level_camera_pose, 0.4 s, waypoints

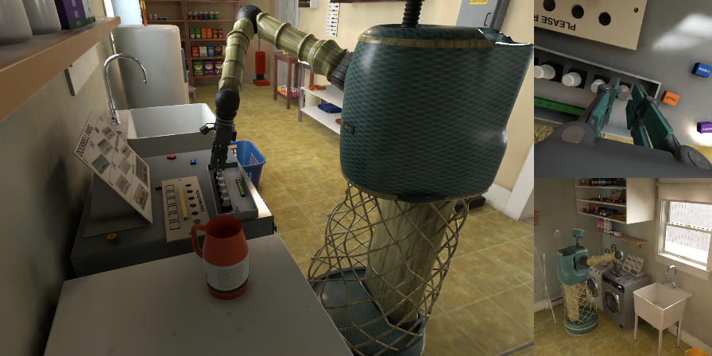R -180 506 1065, -20 98 -5, -25 0 97, 23. Base. Camera 573, 0 47 88, 100 -1 0
R455627516480598495475500597023 B500500500

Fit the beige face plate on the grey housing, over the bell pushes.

R448619502485599496512506599029
